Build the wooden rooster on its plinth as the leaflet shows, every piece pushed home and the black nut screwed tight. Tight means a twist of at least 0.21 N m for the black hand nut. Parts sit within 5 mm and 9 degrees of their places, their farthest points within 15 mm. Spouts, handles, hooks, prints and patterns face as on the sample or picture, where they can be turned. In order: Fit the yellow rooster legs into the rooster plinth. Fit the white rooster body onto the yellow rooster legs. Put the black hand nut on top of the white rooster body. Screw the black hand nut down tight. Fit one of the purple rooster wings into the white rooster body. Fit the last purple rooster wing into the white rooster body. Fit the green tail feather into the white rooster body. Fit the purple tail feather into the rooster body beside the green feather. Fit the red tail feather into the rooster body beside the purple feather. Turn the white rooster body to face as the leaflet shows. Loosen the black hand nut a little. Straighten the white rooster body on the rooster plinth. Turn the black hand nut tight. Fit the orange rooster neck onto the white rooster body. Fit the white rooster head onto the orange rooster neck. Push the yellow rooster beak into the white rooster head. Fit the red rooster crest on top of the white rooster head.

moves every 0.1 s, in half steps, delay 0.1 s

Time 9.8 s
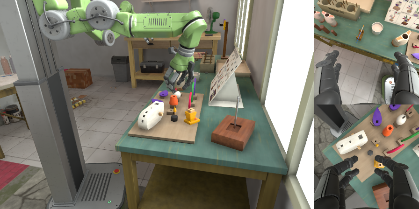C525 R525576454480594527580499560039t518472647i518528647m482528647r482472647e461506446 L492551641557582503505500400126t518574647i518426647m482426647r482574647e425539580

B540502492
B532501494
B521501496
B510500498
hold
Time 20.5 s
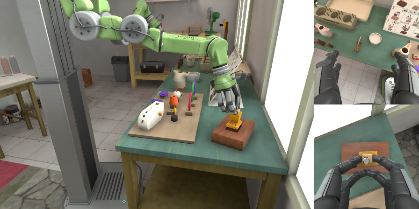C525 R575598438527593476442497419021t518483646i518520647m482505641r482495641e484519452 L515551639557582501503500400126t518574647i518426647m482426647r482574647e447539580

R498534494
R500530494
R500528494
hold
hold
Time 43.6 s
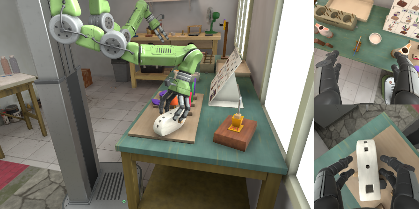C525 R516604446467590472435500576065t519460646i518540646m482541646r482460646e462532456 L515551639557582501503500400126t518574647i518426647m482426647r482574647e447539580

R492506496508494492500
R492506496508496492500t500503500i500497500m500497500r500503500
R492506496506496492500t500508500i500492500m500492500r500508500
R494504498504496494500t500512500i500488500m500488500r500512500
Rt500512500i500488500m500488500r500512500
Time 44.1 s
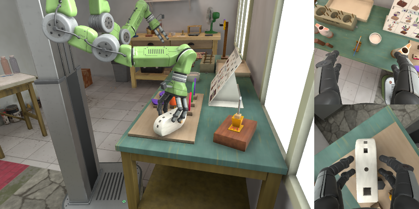C525 R514606446475594476432501573056t519465646i518536647m482537646r482464646e455535455 L515551639557582501503500400126t518574647i518426647m482426647r482574647e447539580

Rt500505500i500488500m500488500r500512500
Rt500506498i500490498m500491498r500509498
Rt500521493i500470489m500470489r500529489
Rt500534485i500454476m500454476r500546476
Rt500537483i500451473m500451473r500550473
Rm500452474
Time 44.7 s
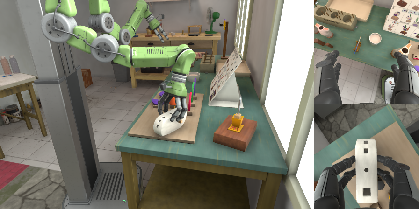C525 R514606446475594476431501573044t519470646i518529646m482530646r482470646e454535455 L515551639557582501503500400126t518574647i518426647m482426647r482574647e447539580

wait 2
R498478498
R500460498502504498500
R510454497502514498500
R520458495500526500500
R530466494500534500500
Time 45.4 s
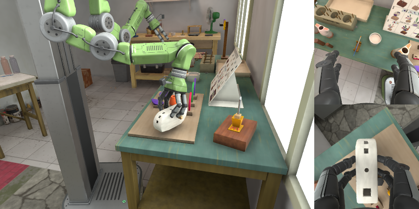C525 R515600446475594478435501576043t519471646i518530646m482530646r482470646e454532454 L515551639557582501503500400126t518574647i518426647m482426647r482574647e447539580

R532474492500538500500
R532478492500538500500
R530476492500538500500
R530476494500538500500
R530476492500540500500
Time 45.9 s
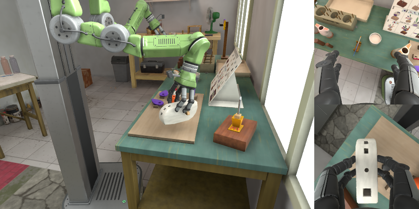C525 R523594445469594487462501593043t519471646i518530646m482530646r482470646e466525453 L515551639557582502503500400126t518574647i518426647m482426647r482574647e447539580

R530478492502540498500
R530478492502538498500
R530478492500538500500e535488486 Le502498500
R530478492500540500500e535490486
R530478492500540498500e531492484 Le500498500
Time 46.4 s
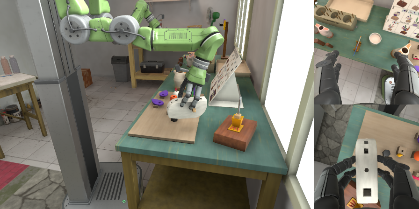C525 R531589443466594499497500600043t519471646i518530646m482530646r482470646e476519449 L515551639557582502503500400126t518574647i518426647m482426647r482574647e447539580

R530476492500538498500e529488484
R530476492500538500500
R528478492500538500500
R528478492500538498500
R528478494500538498500
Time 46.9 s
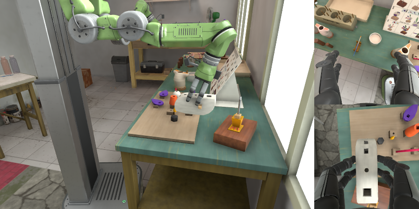C525 R540584442468594511533501595043t519471646i518530646m482530646r482470646e484515445 L515551639557582502503500400126t518574647i518426647m482426647r482574647e447539580

R530476494502540500500
R530476492502540500500
R528478492500538498500
R528478492500538498500
R528478492500540500500
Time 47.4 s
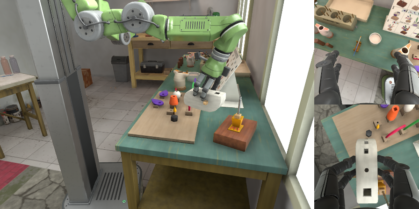C525 R548579441474594522563500577043t519471646i518530646m482530646r482470646e489508442 L515551639557582502503500400126t518574647i518426647m482426647r482574647e447539580

R528476494500540500500
R528476494500538498500
R528478492500538498500
R528478492500538500500
R528476494500538500500
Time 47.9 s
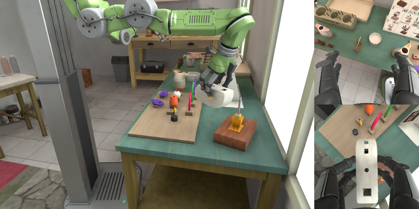C525 R556574440483594529586500550043t519471646i518530646m482530646r482470646e492504438 L515551639557582502503500400126t518574647i518426647m482426647r482574647e447539580

R528476494500540498500
R526476495500540498500
R526478495500538500500
R528476494500540500500
R528476492500540498500
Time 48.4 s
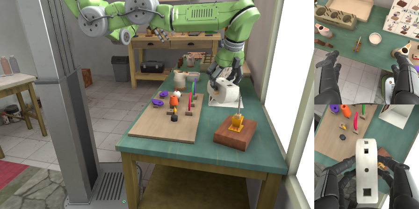C525 R564569438494594533599500517043t519471646i518530646m482530646r482470646e493502436 L515551639557582502503500400126t518574647i518426647m482426647r482574647e447539580

R526478493500538498500
R526478495500538500500
R526478497502538500500
R526478497500536498500
R524482495500534498500
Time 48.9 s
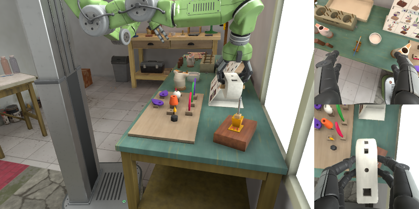C525 R572564437506594534598500482043t519471646i518530646m482530646r482470646e494499436 L515551639557582502503500400126t518574647i518426647m482426647r482574647e447539580

R522484497500532500500
R520486497500532500500
R520488497500530498500
R518494495500528498500
R514504495500522500500
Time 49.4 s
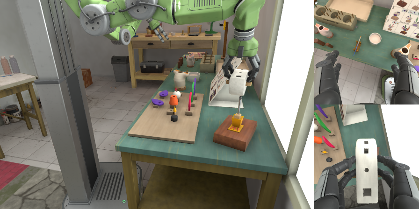C525 R579561436516594531589500454043t519471646i518530646m482530646r482470646e494498436 L515551639557582502503500400126t518574647i518426647m482426647r482574647e447539580

R508512498500514500500
R504508500500508500500
hold
hold
hold
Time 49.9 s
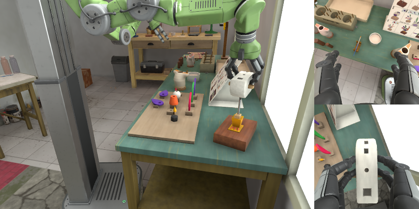C525 R582563436519594528582500443043t519471646i518530646m482530646r482470646e495499437 L515551639557582502503500400126t518574647i518426647m482426647r482574647e447539580

hold
R496496498
R496496498
R494494500
hold
R496496500t500535485i500451473
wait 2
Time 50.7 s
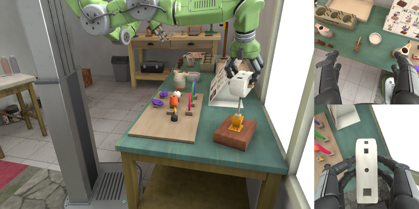C525 R582563436519594528582500443043t519471646i518530646m482530646r482470646e494499437 L515551639557582502503500400126t518574647i518426647m482426647r482574647e447539580

R498504498502500502500
R500512496502500506500
R500516496502500506500
R500516498502500504500
R498516500
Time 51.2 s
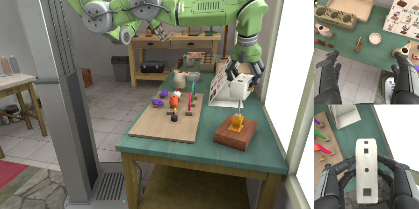C525 R582566436516594530582504443043t519470646i518530646m482530646r482470646e497498436 L515551639557582502503500400126t518574647i518426647m482426647r482574647e447539580

R496512498
hold
hold
R496496500
hold
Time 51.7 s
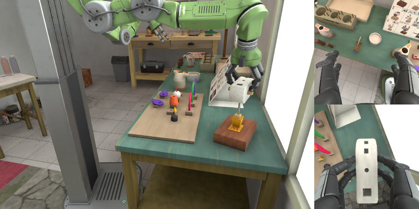C525 R582568435516594530582504443043t519470646i518530646m482530646r482470646e498499435 L515551639557582502503500400126t518574647i518426647m482426647r482574647e447539580

R496500500
R498516498
R496538498
R496560498
R498570498500500498500
R498562498
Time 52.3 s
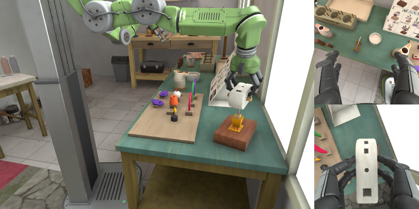C525 R582576435516594530582505443043t519470646i518530646m482530646r482470646e499503435 L515551639557582502503500400126t518574647i518426647m482426647r482574647e447539580

R498544498
R498532500
R496534502
R498538502
R500536502500500502500
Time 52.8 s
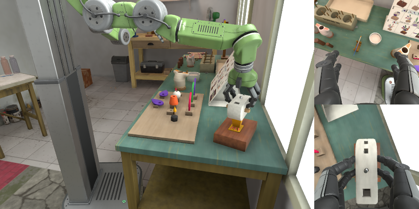C525 R582587436517594530582503443043t519470646i518529646m482529646r482470646e500508435 L514551639557582501503500400126t518574647i518426647m482426647r482574647e447539580

R498532502
Rt500537484i500453475m500454476
hold
hold
R498516500500500502500e490520505
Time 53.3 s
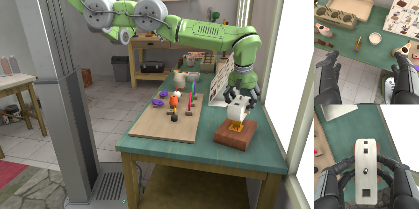C525 R583588435518594530582502443043t519469646i518528645m482528645r482469646e501508435 L514551639558582501503500400126t518574647i518426647m482426647r482574647e447539580

R496502496500502500500e480530505
R485500489500504500500e468544502
R471500480500506500500e460544498
R458500472500508500500
R454502470
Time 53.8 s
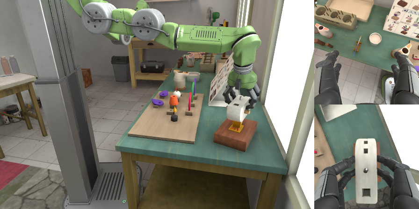C525 R582587434519594529581502441043t519470646i518529645m482529645r482470646e496515435 L515551639557582502503500400126t518574647i518426647m482426647r482574647e447539580

R467502478500498502500
R481502485500492502500
hold
hold
hold
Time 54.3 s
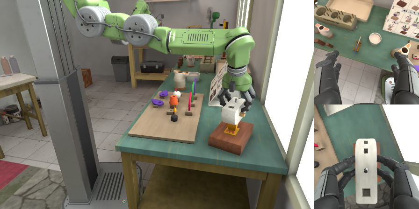C525 R576587430519594530582502442043t519470646i518529646m482529645r482469646e491518434 L514551639557582502503500400126t518574647i518426647m482426647r482574647e446538580

hold
R496502498500494500500
R498502498500492500500
R498500498500494500500
hold
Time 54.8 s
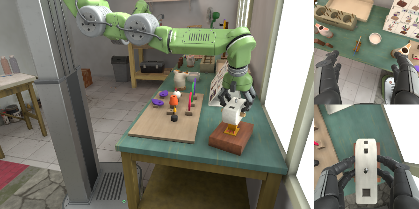C525 R576587430518594530583502445043t519470646i518529646m482529645r482469646e492517433 L515551639557582501503500400126t518574647i518426647m482426647r482574647e447538580

hold
Rt500519494i500473491m500473491r500528491
R496498498t500501500i500499500m500499500r500501500
R494496498t500499500i500501500m500501500r500499500
Rt500498500i500501500m500501500r500499500
R496498500t500498500i500501500m500501500r500499500
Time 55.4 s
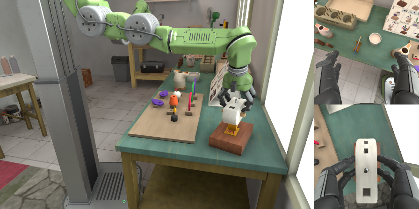C525 R576587430517594530584502446048t519468646i518531646m482531646r482467646e492517433 L515551639557582502503500400126t518574647i518426647m482426647r482574647e447538580

Rt500498500i500501500m500501500r500498500
Rt500494500i500507500m500507500r500493500
Rt500495500i500509500m500509500r500494500
Ri500506500m500506500
R498496498
R494480494
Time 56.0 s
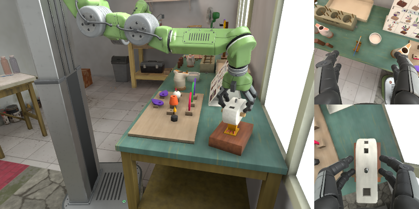C525 R576587430517594530584502446061t519462646i518539646m482539646r482461646e492517433 L515551639557582502503500400126t518574647i518426647m482426647r482574647e447538580

R487462491t499503501i500497501m500497501r500503501
R474450493498500500500t499505501i500492501m500492501r500509501
R458448504496496502500i500490500m500495500r500510500
R433466528490490507500t500505500i500495500m500495500r500505500
R415486551486486509500t500506500i500496500m500495500r500504500
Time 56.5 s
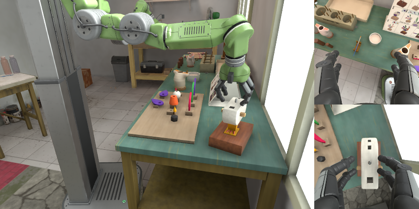C525 R571578429517594529584501446052t518466647i518533647m482534647r482467647e487517434 L515551639557582502503500400126t518574647i518426647m482426647r482574647e447538580

R405500563484484509500t500509498i500488498m500487498r500512497
R403504565484484509500t500502500i500498500m500498500r500502500
R403514565485482511500t501500500m500500501
R405524563485482511500t500498501m500504501
R409540559485484511500
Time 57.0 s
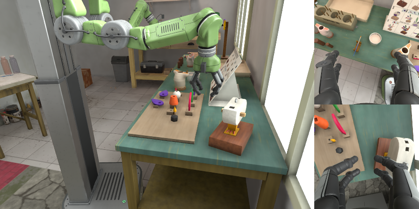C525 R548577443508598517591500458039t518472646i518527646m482527646r482474646e467523446 L515551639557582501503500400126t518574647i518426647m482426647r482574647e447538580

R415554555487486511500r500499500
R423570550486488509500
R430580544488488507500e449538517
R438588539490490507500
R448586533492492506500
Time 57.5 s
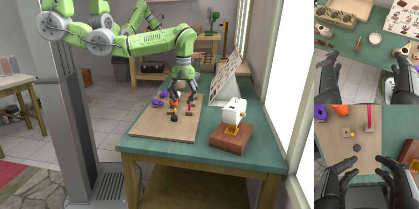C525 R527592457499600504595502469042t518471647i518529647m482529647r482471647e450530453 L515551639557582502503500400126t518574647i518426647m482426647r482574647e447539580

R465570520496494504500
R480554509498496502500
R492528502
hold
hold
